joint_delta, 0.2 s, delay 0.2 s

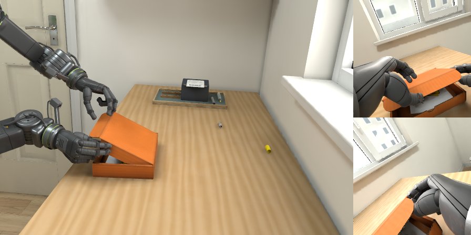R joints 0 7 -35 104 -66 -59 150, 528 -99 83, 92 29 -27, 32 -95 6, 0, tips 14 35 103, 20 47 105, 5 47 107, -9 36 47, -18 35 42. L joints 33 36 -59 122 5 -59 80, 495 19 126, 27 -47 -84, -95 0 -31, 32, tips 13 -17 105, 20 -62 105, 5 -62 105, -9 -34 55, -19 -34 49. Torso joints 700. Base. Camera 674 -834 443, 3 94 -35, 100 -2 5

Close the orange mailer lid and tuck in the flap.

R500500500500502500499500t500510496i500496499m500496498r500500500l500500501 L493499494463492542499499t500500500m500500500r500500500l500500500 B500500500
